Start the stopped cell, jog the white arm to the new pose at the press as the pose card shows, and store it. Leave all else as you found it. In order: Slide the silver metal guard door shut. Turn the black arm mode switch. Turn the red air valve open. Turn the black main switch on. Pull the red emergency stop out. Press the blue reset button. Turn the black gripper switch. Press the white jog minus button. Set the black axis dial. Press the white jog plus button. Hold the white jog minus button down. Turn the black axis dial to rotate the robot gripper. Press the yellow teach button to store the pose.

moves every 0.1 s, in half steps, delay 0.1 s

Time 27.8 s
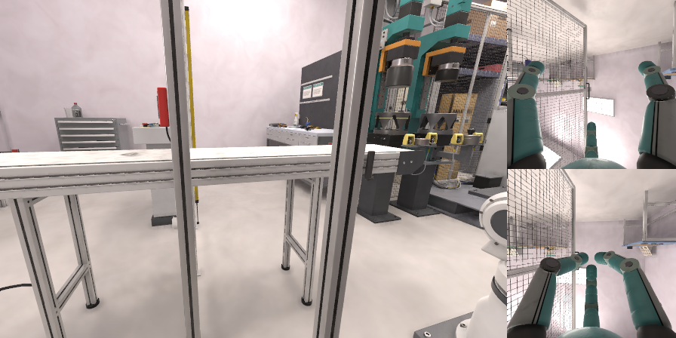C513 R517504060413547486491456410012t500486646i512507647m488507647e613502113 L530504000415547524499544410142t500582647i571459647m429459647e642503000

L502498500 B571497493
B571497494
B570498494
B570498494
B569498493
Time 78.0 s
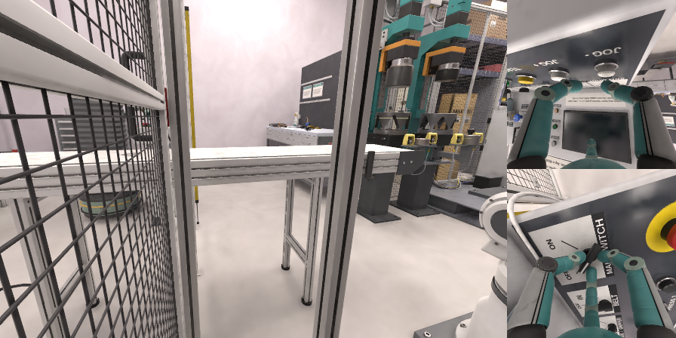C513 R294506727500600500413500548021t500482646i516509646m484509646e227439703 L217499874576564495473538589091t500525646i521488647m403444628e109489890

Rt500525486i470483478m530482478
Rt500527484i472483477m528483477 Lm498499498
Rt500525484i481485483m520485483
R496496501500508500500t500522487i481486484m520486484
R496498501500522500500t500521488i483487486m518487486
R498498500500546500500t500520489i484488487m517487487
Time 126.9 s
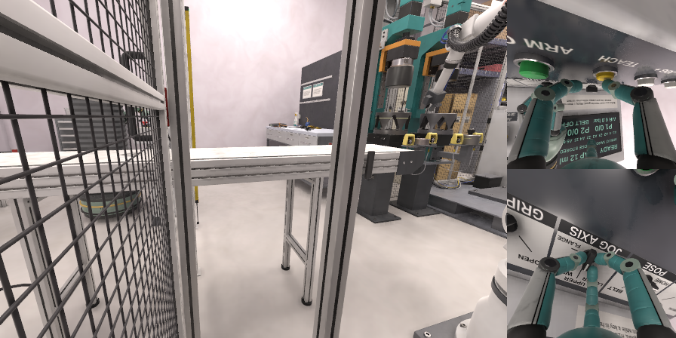C513 R267506825500600500479500598015t500483647i511507646m487509646e225441768 L233502833560564548421538548092t500527648i521488647m404445628e147500837

L500468498e517494496
L498472499e516494500
L498480500
Ri500499500m500499500
hold
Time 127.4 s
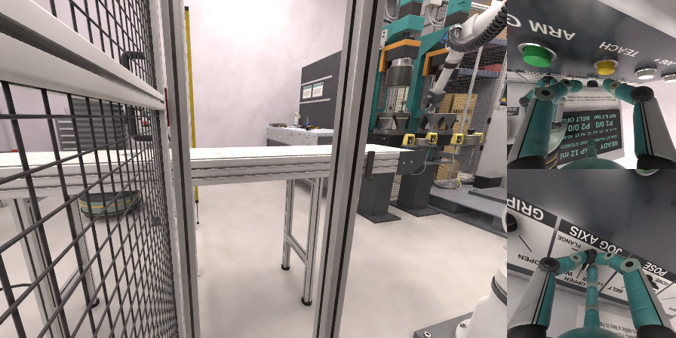C513 R267506825500600500479500598015t500484647i512507646m487509646e225441768 L233498833560564547421538549093t500528648i521488647m404445628e149500836

hold
hold
Rt500501500
Ri501499500m499500500
L498496500
R496496499
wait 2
R496484499 L498484500t500516498i517490500m535520519
R496468499t500501500i500499500 L498468500t500524499i525486500m551529519
R494440493501502498500t500499500i501501500m499501500 L497442505t500530499i530483500m539523515e529488485
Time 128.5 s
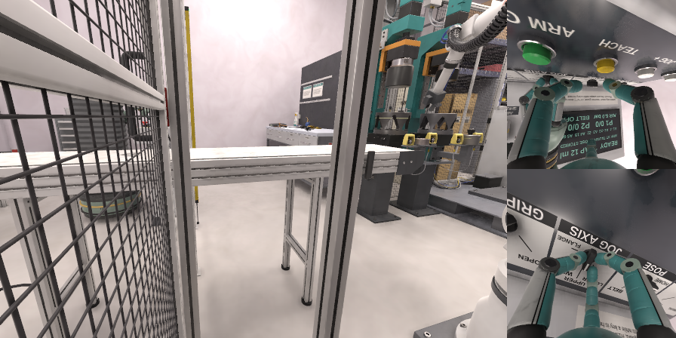C513 R267505825500600500479500598016t500483647i512507646m486509646e226441768 L233497833560564547421538549093t500536648i528484647m417452638e150499835

R494416483504504493500t500498500i502502500m498501500 L499422511500502498500t500529499i528484499m512507503e539482484
R491412463508508484500t500495500i505503500m496503500 L499418521501508498500t500528499i526485499m488493500e536484495
R488420443513512476500t500487499i513507500m488506500 L499428531501512498500t500521500i521488499m483490500
R486430425517516469500t500481499i519510500m481510500 L498440542503514495500i513492499
R482434410521520462500t500476499i524513500m476512500 L498446552503518495500t500506500
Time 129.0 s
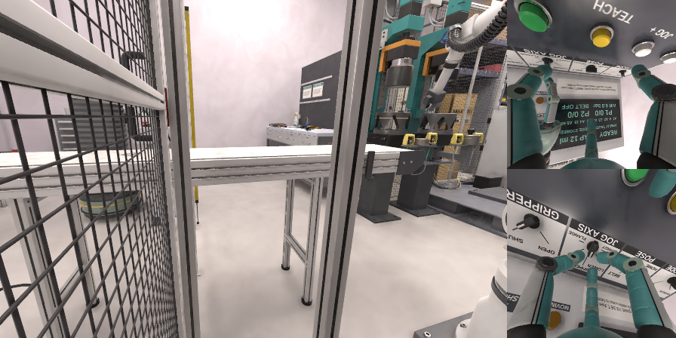C513 R267492820509600504483497599032t500475647i519511646m480513646e232437751 L234484836563564545424539552141t500578647i568461647m431461647e155497834

R479434398524522457500t500474500i525514501m475514501 L498448560504520493500t500504499
R476432384529524450500t500473500i525515500m474514500 L501446570504524493500t500502499
R472426371531526443500t500476500i525515500m475515500 L501444578504526493500e513490587
R470422361534528438500t500472499i525514499m475514499 L501440586504528493500
R469420357536530436500t500481500i519511499 L502436590504530491500
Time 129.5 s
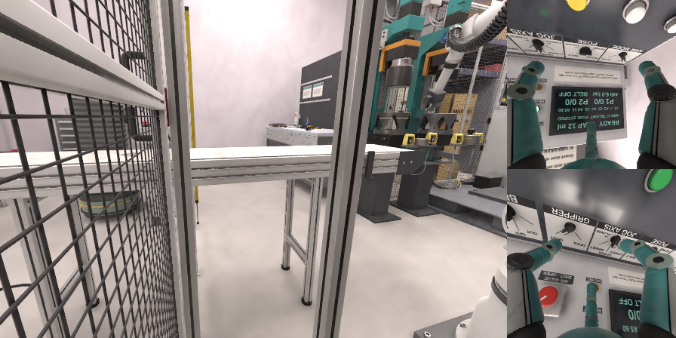C513 R265479800541590517496484599114t500436647i555532647m442533647e232438718 L234475848571560537433540563142t500582646i571459646m429459647e157496846

R470422361536530436500t500489500 L501438588504530491500
R473424367534530438500t500494500i505503500 L500440584504528491500
R477434388528526448500 L499448572504524493500e502474600
R483448416521520460500t500498499 L499460556503518495500e500474591
R487466448512512474500t500501500 L498472535501512496500e499478570
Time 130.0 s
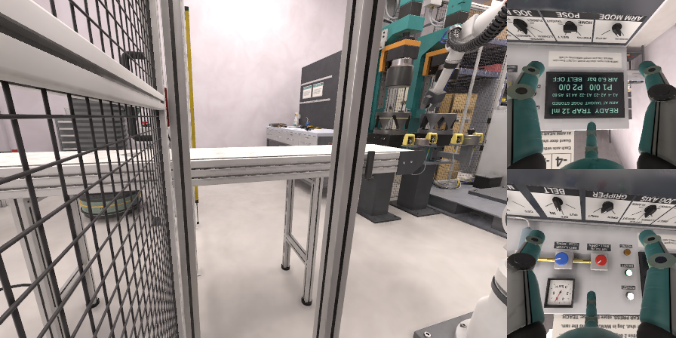C513 R261465775575562522503462593142t500417647i572542647m429541646e221441692 L235464863580555524448542575142t500582646i571459646m429459647e158492864

R493482473507506486500t500501500 Le498486542
L498492509
hold
hold
hold
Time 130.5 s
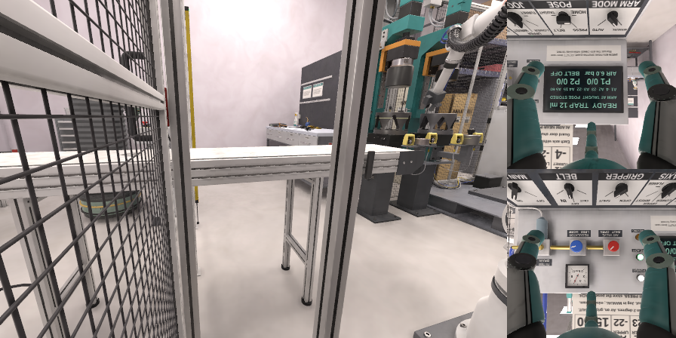C513 R261462770581554522503458591142t500418647i571541647m429541646e219441688 L235461866581554521452542577142t500582646i571459646m429459647e157490870

R496496501
hold
hold
L497498503
hold
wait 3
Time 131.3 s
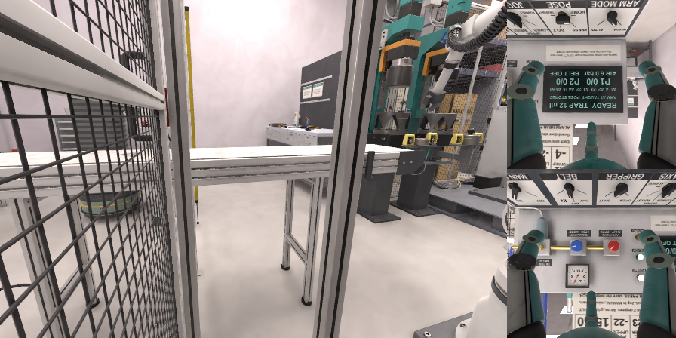C513 R261461770581554522504458591142t500418647i571541647m429541646e219441688 L235462866581554521452542577142t500582646i571459646m429459647e157490870

B495500500
B483500500
B467500500
B453499501
B443499501
B439499501
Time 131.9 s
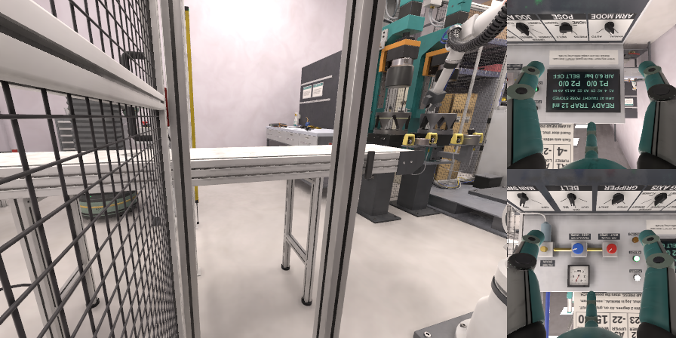C513 R248462766581554522503458591142t500418647i571541647m429541646e203441683 L223462863581555522451542577142t500582646i571459646m429459647e140491865

B443499500
L507500502500500502500 B453499500
B467500500
B484500501
hold
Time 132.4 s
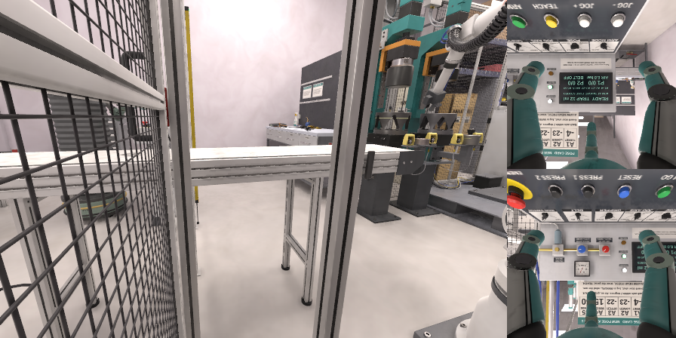C513 R223461759581554522503458591142t500418647i571541647m429541646e183441678 L198461856581554522451542577142t500582646i571459646m429459647e121490860

hold
hold
hold
hold
L487494499
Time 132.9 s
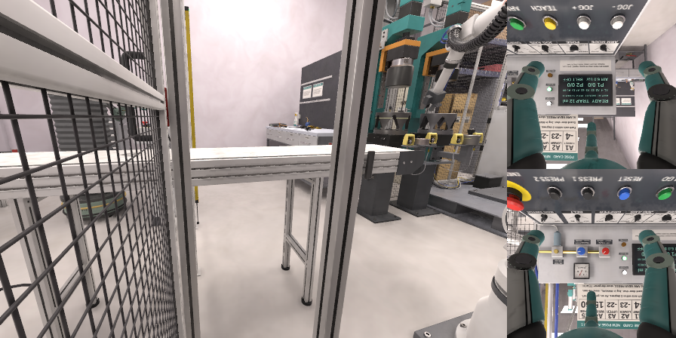C513 R226462760581554522503458591142t500418647i571541647m429541646e184441678 L200462857581555522451542577142t500582646i571459646m429459647e121490859

hold
hold
hold
hold
hold
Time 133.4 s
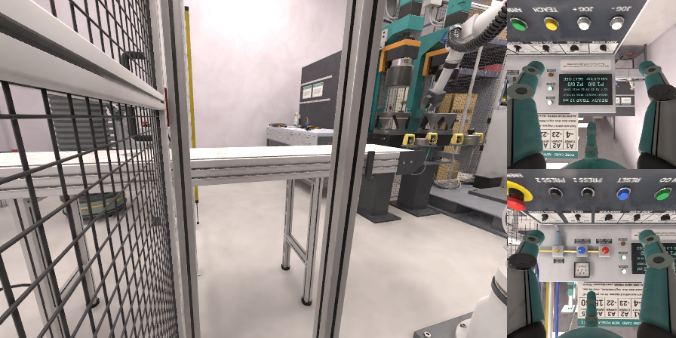C513 R225462760581554522503458591142t500418647i571541647m429541646e184441678 L199462857581555522451542577142t500582646i571459646m429459647e121490860

hold
hold
hold
hold
hold
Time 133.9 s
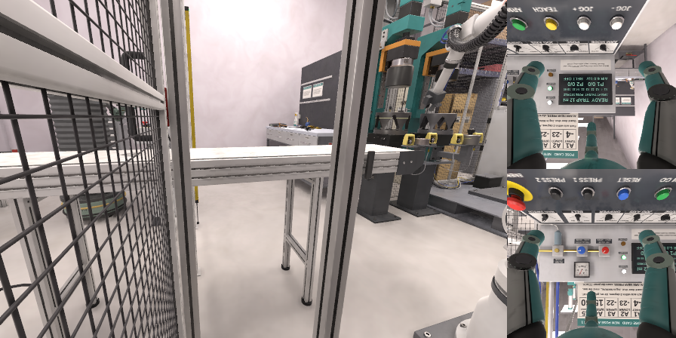C513 R225461760581554522503458591142t500418647i571541647m429541646e184441678 L199462857581555522451542577142t500582646i571459646m429459647e121490860

hold
hold
hold
hold
hold
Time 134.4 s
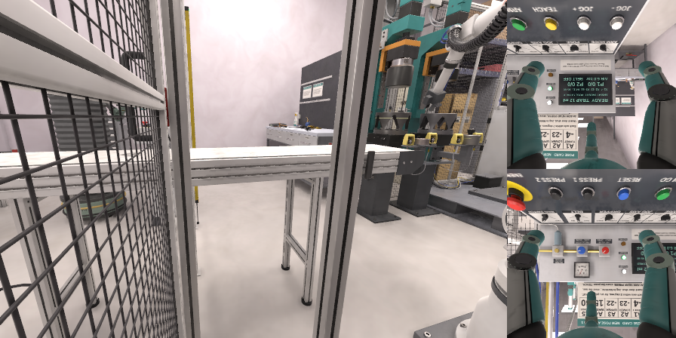C513 R225461760581554522503458591142t500418647i571541647m429541646e184441678 L199462857581555522451542577142t500582646i571459646m429459647e121490860

hold
hold
hold
hold
hold
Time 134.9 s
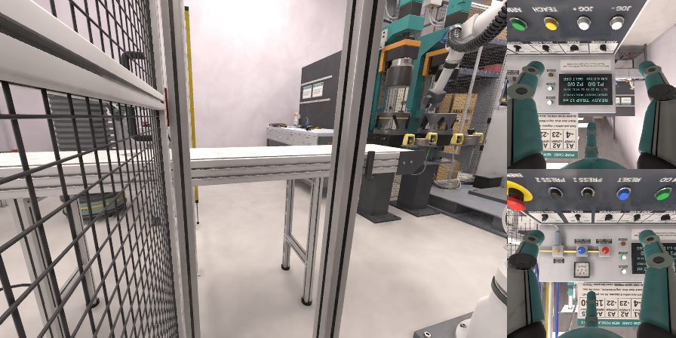C513 R225461760581554522503458591142t500418647i571541647m429541646e184441678 L199462857581555522451542577142t500582646i571459646m429459647e121490860

done
